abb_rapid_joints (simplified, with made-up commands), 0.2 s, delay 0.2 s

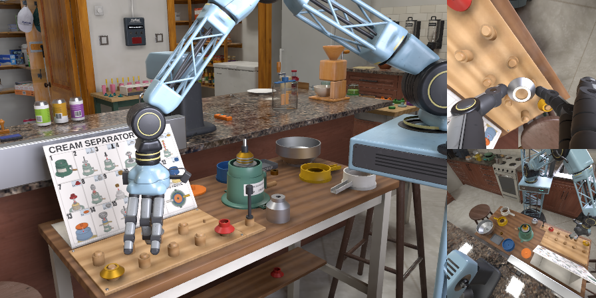R joints -38 52 17 92 -19 38 -66, 530 565 85, -1 3 -100, -64 77 3, 54, tips 0 -40 176, 30 116 164, 0 38 178, -30 117 164. Torso joints 564. Base. Camera -264 1158 573, 65 -71 -28, -74 -67 -3
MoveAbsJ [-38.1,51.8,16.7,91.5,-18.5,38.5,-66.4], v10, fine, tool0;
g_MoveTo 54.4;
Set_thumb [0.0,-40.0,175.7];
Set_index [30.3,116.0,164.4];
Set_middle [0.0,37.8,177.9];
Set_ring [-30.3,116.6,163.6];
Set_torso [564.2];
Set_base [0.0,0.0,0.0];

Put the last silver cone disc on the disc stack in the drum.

MoveAbsJ [-29.7,44.3,18.3,101.9,-18.2,36.2,-70.9], v300, fine, tool0;
g_MoveTo 39.4;
Set_thumb [0.0,-37.9,175.2];
Set_index [30.3,118.0,162.1];
Set_middle [0.0,34.7,176.9];
Set_ring [-30.3,113.2,166.1];
Set_base [-0.2,0.0,0.0];
